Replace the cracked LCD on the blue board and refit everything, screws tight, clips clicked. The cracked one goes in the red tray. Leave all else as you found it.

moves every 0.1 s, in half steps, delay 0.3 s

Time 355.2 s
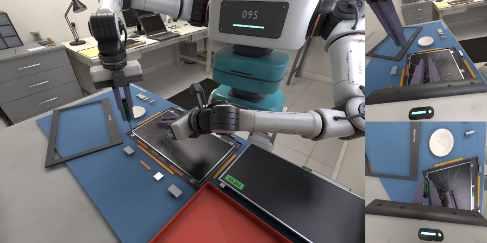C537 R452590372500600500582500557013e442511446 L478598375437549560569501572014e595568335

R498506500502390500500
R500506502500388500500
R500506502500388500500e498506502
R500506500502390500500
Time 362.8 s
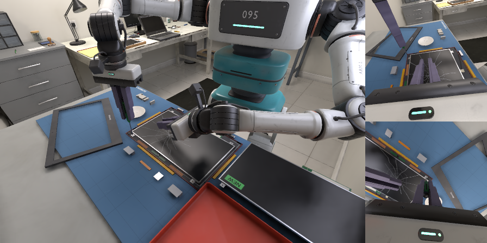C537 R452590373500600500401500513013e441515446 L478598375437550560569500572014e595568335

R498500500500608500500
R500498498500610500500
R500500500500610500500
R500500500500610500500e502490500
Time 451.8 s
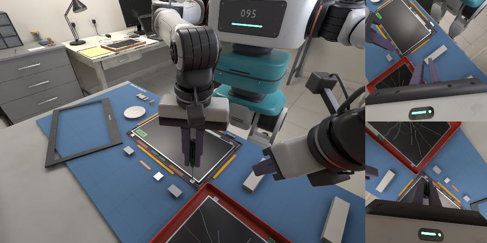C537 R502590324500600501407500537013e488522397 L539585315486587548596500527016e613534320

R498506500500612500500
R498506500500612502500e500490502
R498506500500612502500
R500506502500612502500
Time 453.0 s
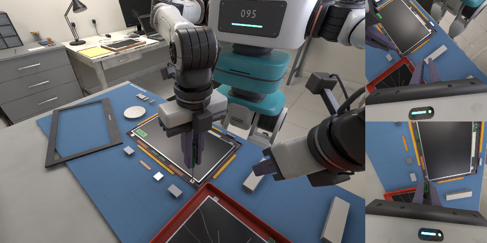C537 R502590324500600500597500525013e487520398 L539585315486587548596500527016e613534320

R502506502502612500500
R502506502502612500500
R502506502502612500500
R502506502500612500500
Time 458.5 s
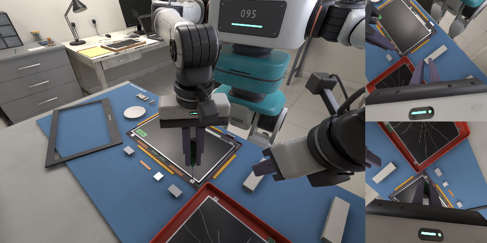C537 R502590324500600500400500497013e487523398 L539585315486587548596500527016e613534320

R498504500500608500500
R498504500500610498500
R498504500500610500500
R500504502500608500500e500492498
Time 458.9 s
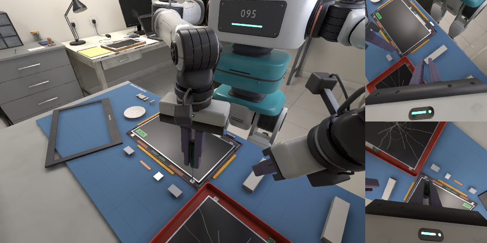C537 R502591324499600500417499555013e487523398 L539585315486587548596500527016e613534320

R500504502500610500500
R500504502500610500500
R500504500502608500500
R500504500502608500500
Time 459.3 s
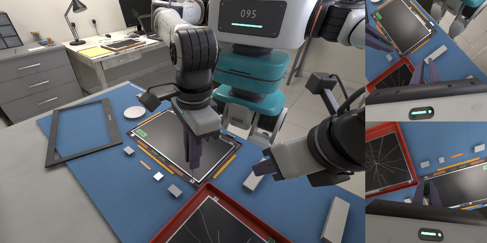C537 R502591324500600500483500598013e487521398 L539585315486587548596500527016e613535320

R500504502500610500500
R500504502500610502500
R500504500500610500500
R500504500500610500500
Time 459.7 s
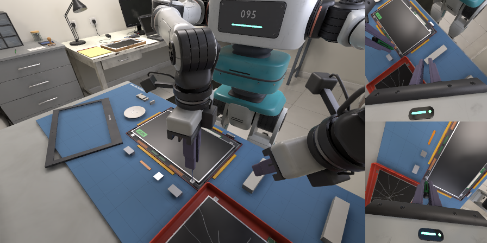C537 R502591324500600500559500581013e487521398 L539585315486587548596500527016e613534320

R500504500500602500500
R500504500500564500500
hold
hold
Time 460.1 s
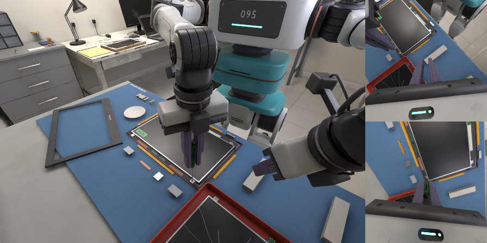C537 R502591324500600500599500513013e487520398 L539585315486587548596500527016e613534320

hold
R500508502
R500512502502508502500
R500514502502534500500
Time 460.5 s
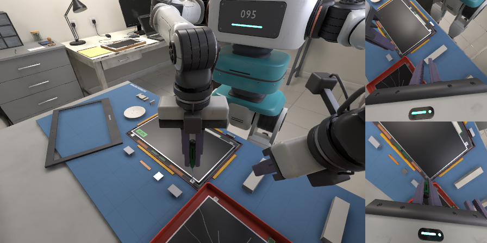C537 R502591324500600500600500495013e487520398 L539585315486587548596500527016e613534320

R500514502502562500500
R500514502502576500500
R500514502502580500500
R500514502502580500500
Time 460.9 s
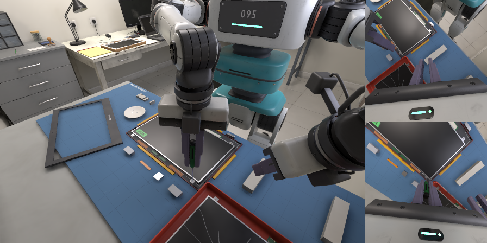C537 R502591324500600500596500471013e487520398 L539585315486587548596500527016e613534320

R500514500502580500500
R500514500502580502500
R502514502502580502500
R500514502500580500500
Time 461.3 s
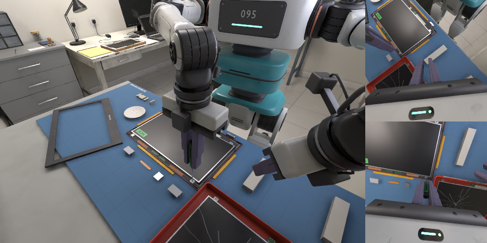C537 R502591324500600500564500423013e487520398 L539585315486587548596500527016e613535320

R500514502500580500500
R500514500502580500500
R500514500502580500500
R500514500502580500500
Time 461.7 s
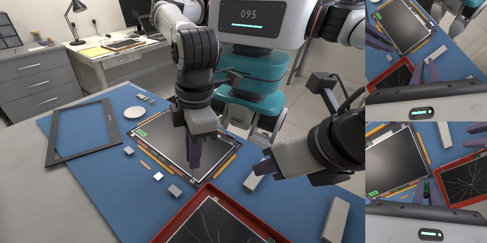C537 R502591324500600499511499401013e487519398 L539585315486587548596500527016e613534320

R500514500502576500500
R500514500502548500500
R500514502500520500500
hold
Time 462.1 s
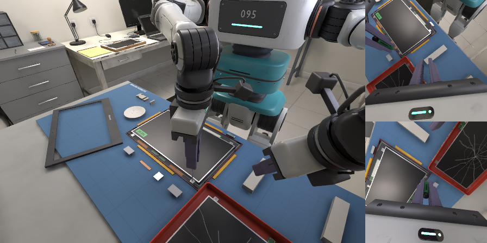C537 R502591324500600500455500410013e488519398 L539585315486587548596500527016e613534320

hold
R500514500502534500500
R500514500502566500500
R500514500502578500500
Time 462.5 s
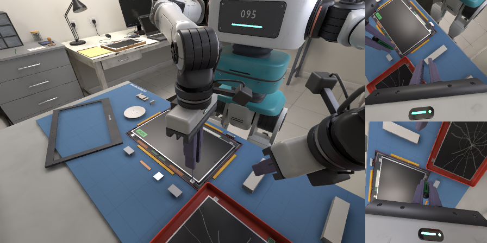C537 R502591324500600499446499416013e488518398 L539585315486587548596500527016e613534320

R500514500502576500500
R500514502500548500500
R500514502500518500500
hold
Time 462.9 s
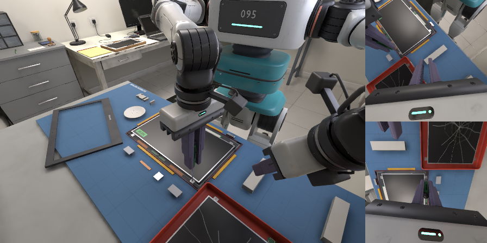C537 R502591324500600500413500450013e489518398 L539585315486587548596500527016e613534320

hold
R500502500
R500492500
R500480500
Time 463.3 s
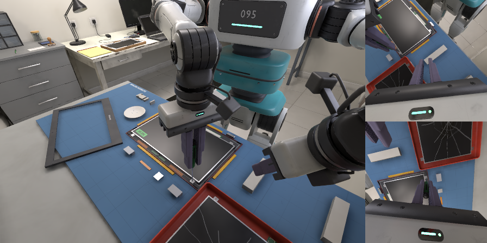C537 R502591324500600500410500456013e488518398 L539585315486587548596500527016e613534320

R500468502500498500500
R492462515500484500500
R479460533500470500500e453460527
R462474558500462500500e424458547
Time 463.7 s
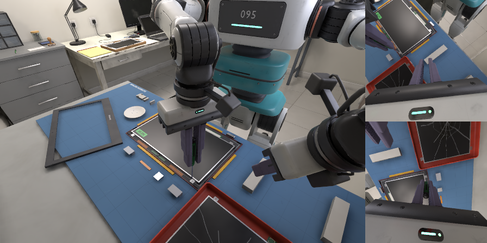C537 R502587324500600500410500457013e488516398 L539585315486587548596500527016e613534320

R449490580502462500500
R444498589502462498500
R442498589502462498500
R444500589502460500500
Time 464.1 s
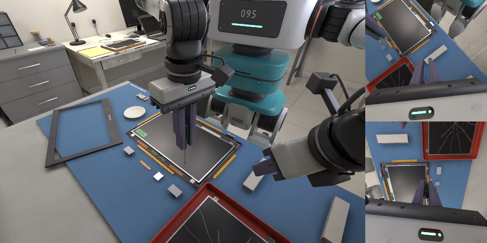C537 R495581336499600500424499435013e473508408 L539585315486587548596500527016e613534320

R442500591502460500500
R442498589502462500500
R442498589502462500500
R442500589502462502500
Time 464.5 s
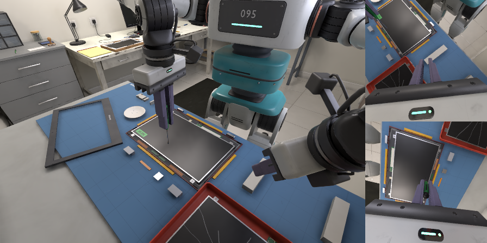C537 R482581356500600499446499416013e456505426 L539585315486587548596500527016e613534320

R442500589502462500500
R442498589502462500500
R444498589502462500500
R444500589502462502500
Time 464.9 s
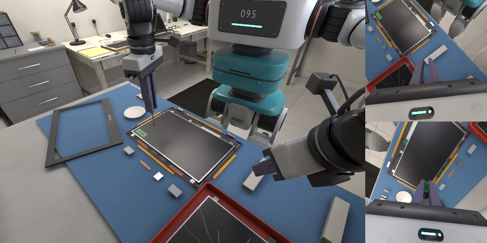C537 R469581375500600500473500404013e445507446 L539585315486587548596500527016e613534320

R442500589502460502500e488512599
R442498589502460500500
R447502582502462500500
R464518556502462500500
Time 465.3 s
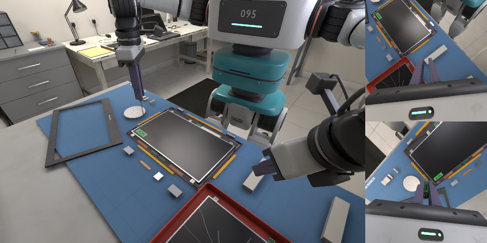C537 R457580395500600500502500400013e440510468 L539585315486587548596500527016e613534320

R482532527502464500500
R493524509500478502500
R498508502
hold
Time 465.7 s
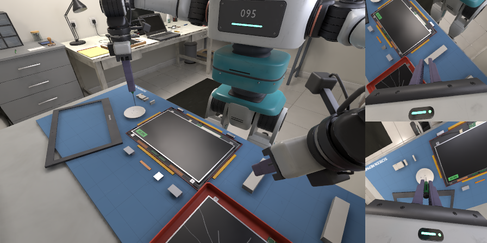C537 R449584407500600500530500405013e440515482 L539585315486587548596500527016e613534320

hold
R502514498
R504526499
R502526500
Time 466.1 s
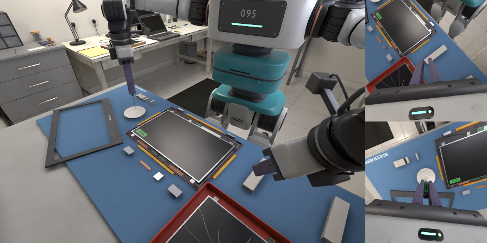C537 R448585408499600500533500406013e440515482 L539585315486587548596500527016e613534320

R500518500
hold
hold
R500490500
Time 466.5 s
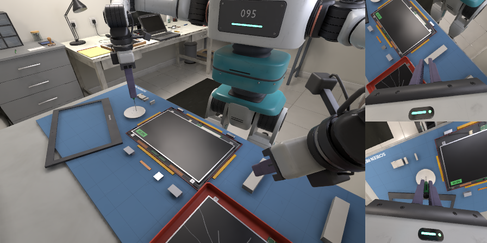C537 R449590408499600500533500406013e440517482 L539585315486587548596500527016e613534320

R500476500
R500462500
R500460500
R500474500
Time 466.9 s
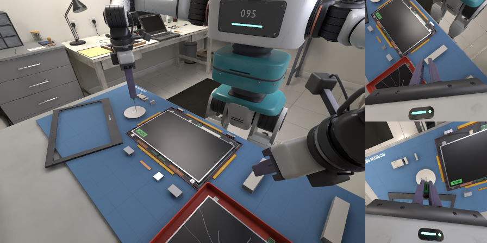C537 R449588408499600500533500405013e440516482 L539585315486587548596500527016e613534320

hold
hold
hold
R528496484500482500500e499486482
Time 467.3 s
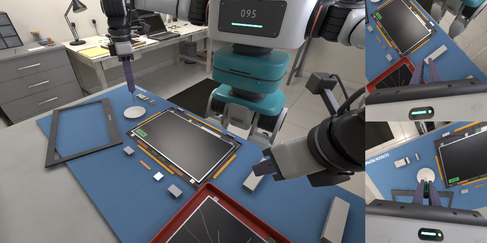C537 R449582408499600500533500405013e440515482 L539585315486587548596500527016e613534320

R556494470500466500500
R577496459502462500500
R586498453500462498500
R592500450500462498500
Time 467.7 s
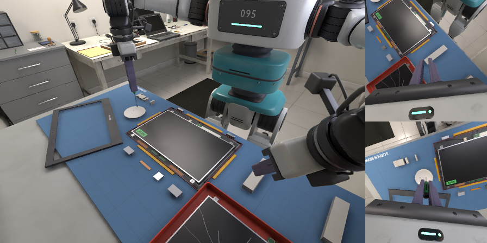C537 R455581404499600500544500410013e440512478 L539585315486587548596500527016e613534320

R592500450500462498500e510480416
R592500450500462498500e516478415
R592500450498462498500
R592500448498462500500
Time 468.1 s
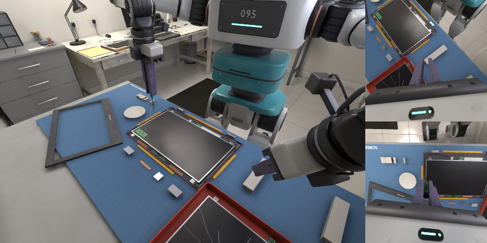C537 R474581394500600501568501427013e441509460 L539585315486587548596500527016e613534320

R592500450500462500500
R592500450500462498500
R592500450500462498500
R592500450498462498500
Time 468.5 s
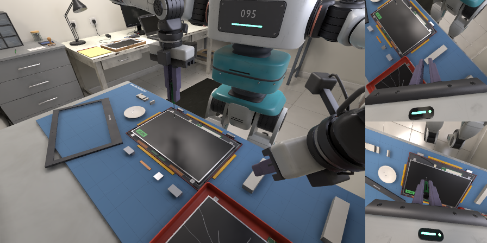C537 R494581383499600501586501450013e447506440 L539585315486587548596500527016e613534320

R592500450498460498500e560496423
R590498449500460498500
R590498449500462500500
R588502451498462500500
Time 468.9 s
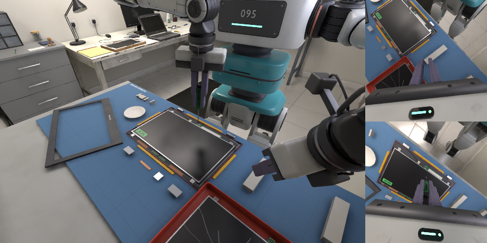C537 R515581372500600501597501477013e459505421 L539585315486587548596500527016e613534320

R582508456498462498500
R553524472498462498500
R519538489498458498500
R502528498500440498500
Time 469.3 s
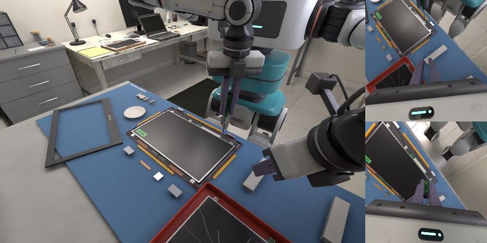C537 R534582362499600501600501507013e475507407 L539585315486587548596500527016e613534320

R498510498500420500500
R500500498500410500500
R500500500500408500500
R498500500500406500500
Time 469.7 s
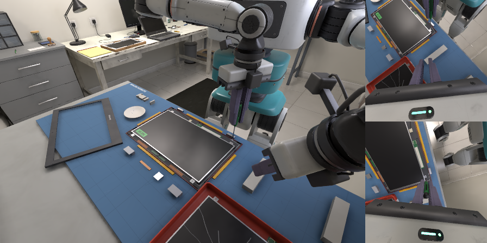C537 R536587360500600500587500550013e477512404 L539585315486587548596500527016e613534320

R498500500500408500500
R500498500500416500500
R500500500500428500500
R500500500500450500500
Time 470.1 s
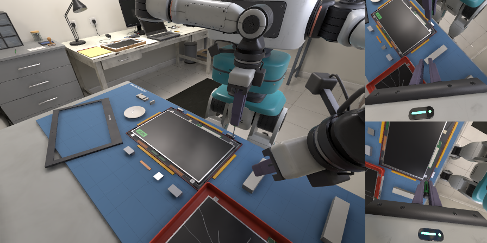C537 R536587360500600500534500594013e476515404 L539585315486587548596500527016e613534320

R500500500500472500500
R500500498500486500500
hold
R500500500500498500500
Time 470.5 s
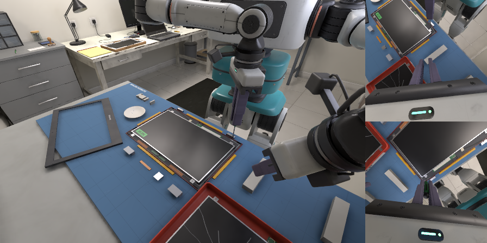C537 R536587360500600500495500600013e476516404 L539585315486587548596500527016e613534320

hold
hold
hold
hold
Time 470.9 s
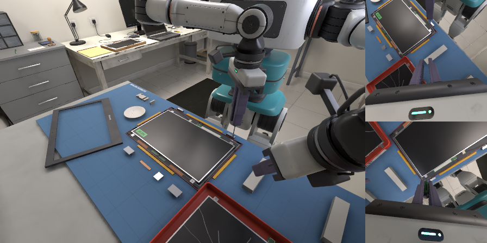C537 R536587360500600500492500600013e476516404 L539585315486587548596500527016e613534320

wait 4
R498504498
R496510499
R498516498
R500520500500508500500
R500514502500544500500
R500508502500582500500
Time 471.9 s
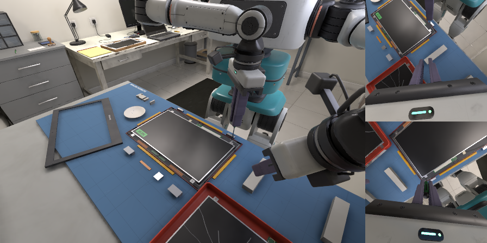C537 R536589360500600500493500600013e476517404 L539585315486587548596500527016e613534320

R500508502502602500500e504488499
R500508502502606500500
R500508502500606500500
R500508502500606500500
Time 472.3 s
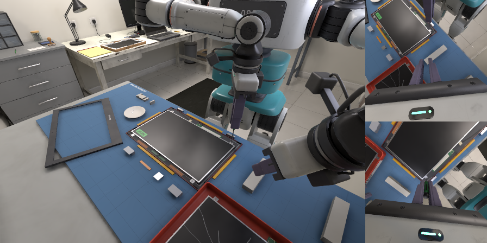C537 R536590360500600500533500594013e476516404 L539585315486587548596500527016e613534320

R500508502500606500500
R502508502500606500500
R502508502500606500500
R502508500500606500500
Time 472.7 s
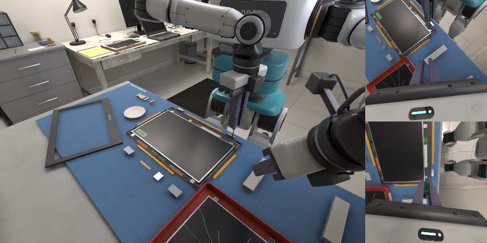C537 R536590360500600500591500542013e476513404 L539585315486587548596500527016e613534320

R502508500500606500500
R502508500500606500500
R500508500500606500500
R500508500500606498500
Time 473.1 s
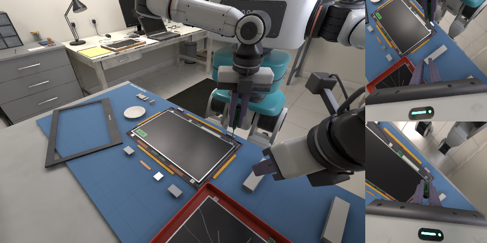C537 R536590360500600500594500465013e477511404 L539585315486587548596500527016e613534320

R500508500500606500500
R500508500500606500500
R500508500500608500500e510480501
R500508500500600500500e510480501
